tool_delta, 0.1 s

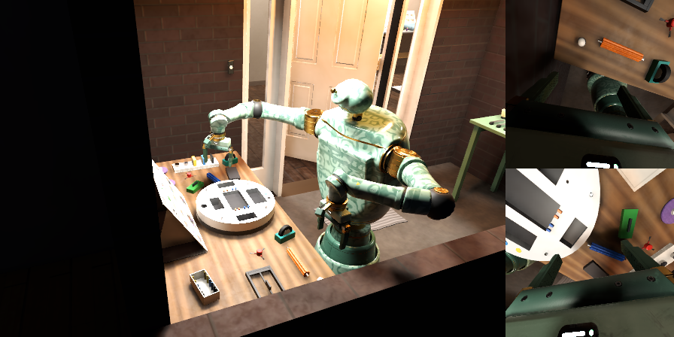R -140 845 1576, -1 100 -1, -96 -1 27, 110. L 293 838 1045, 0 100 -1, -48 1 88, 110. Base. Camera 1022, 1 49 87, 100 -3 0

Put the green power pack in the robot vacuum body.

R500500500 L500500500 B523506483
